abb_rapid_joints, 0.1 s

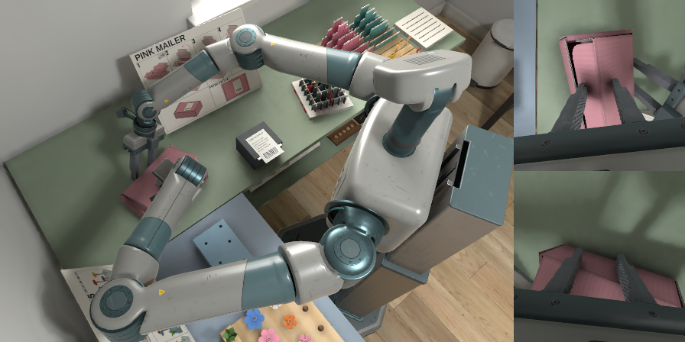R joints 85 5 -106 60 -71 54 59, 721 110 47, 3 41 -91, -18 -90 -40, 60. L joints 91 43 -103 128 -125 74 -8, 586 158 129, 45 -8 -89, 87 -16 46, 45. Torso joints 688. Base. Camera 162 520 1185, 17 -44 -88, -91 -41 3
T_ROB_R: MoveAbsJ [85.2,4.7,-105.7,59.7,-71.0,53.6,58.9], vmax, fine, tool0;
T_ROB_R: g_MoveTo 60.1;
T_ROB_L: MoveAbsJ [91.2,42.6,-102.7,127.9,-124.6,74.5,-8.5], vmax, fine, tool0;
T_ROB_L: g_MoveTo 44.7;
Set_torso [687.5];
Set_base [0.0,0.0,0.0];

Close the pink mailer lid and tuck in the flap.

T_ROB_R: MoveAbsJ [85.2,4.6,-105.6,59.6,-70.7,53.8,58.9], vmax, fine, tool0;
T_ROB_R: g_MoveTo 60.0;
T_ROB_L: MoveAbsJ [87.2,43.9,-103.9,132.2,-138.4,75.4,-2.8], vmax, fine, tool0;
T_ROB_L: g_MoveTo 44.2;
Set_base [-0.1,0.1,0.0];
